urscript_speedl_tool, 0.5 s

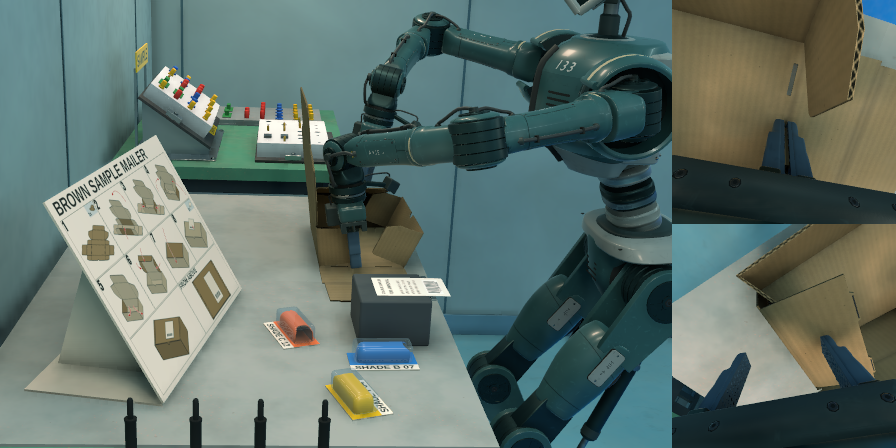R 79 489 1893, -19 98 -6, -20 -9 -97, 81. L 60 582 1643, 15 99 1, 9 0 -100, 2. Base. Camera 1398, 1 30 95, 100 -4 0

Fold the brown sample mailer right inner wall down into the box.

speedl(in_tool([0.047, -0.003, 0.003, 0.12, 0.05, 0.72]), a=5) # right
rq_move(31) # right
speedl(in_tool([0.000, 0.000, 0.000, 0.00, 0.00, 0.00]), a=5) # left
rq_move(255) # left
set_base([0.000, 0.000, 0.000])
